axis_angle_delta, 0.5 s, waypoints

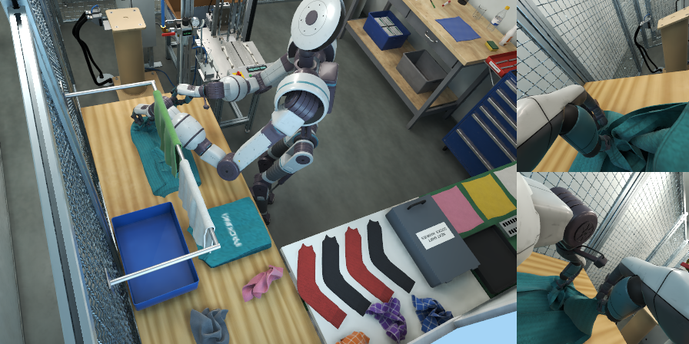R 632 53 165, 42 -2 -91, 90 -4 42, 0, tips 23 52 152, 31 71 155, 6 66 153. L 774 163 56, 4 -1 -100, -98 17 -4, 22, tips 22 -36 153, 30 -80 154, 6 -78 154. Base. Camera 196 1384 1669, -4 -57 -82, -96 -20 19

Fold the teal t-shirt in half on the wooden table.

right position: 0.0 0.0 0.0; thumb: 0.2 2.6 -1.2; index: -0.2 -2.2 -0.9; middle: 0.0 -0.7 -0.3
left gripper: 0.7; thumb: -0.1 -0.8 0.0; index: 0.0 0.9 0.0; middle: 0.0 0.8 0.0
base: 0.0 0.0 0.0
